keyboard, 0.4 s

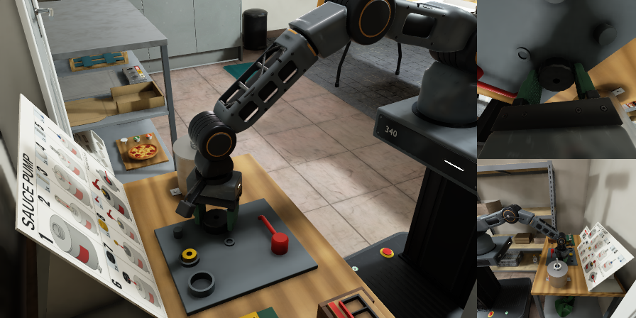R -53 546 643, 0 100 0, -96 0 28, 57. Camera 577, -1 54 84, 100 2 0

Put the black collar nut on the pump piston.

> a1 r51 w4 q7 x10
